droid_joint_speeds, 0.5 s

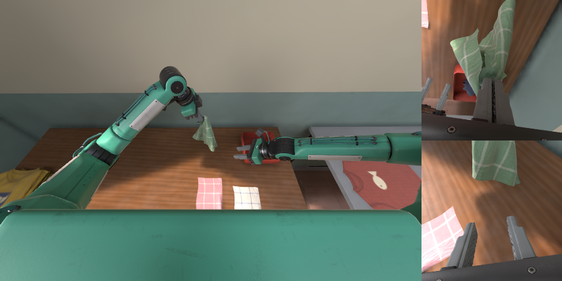R joints 79 58 -118 121 50 -12 18, 475 -132 951, 29 72 -63, 91 -41 -5, 39. L joints 52 23 -46 107 62 -99 -25, 574 46 1086, 14 -35 -92, 99 7 12, 2. Torso joints 758. Base. Head 0 54. Camera 128 -1 1538, 58 0 -81, 0 -100 0

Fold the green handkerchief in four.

[-0.18, -0.12, 0.10, -0.13, -0.10, 0.36, -0.11, 0.65, 0.07, 0.22, 0.18, 0.34, 0.31, 0.02, 0.18, 0.99, 0.000, 0.000, 0.000, 0.000, 0.00, 0.00]
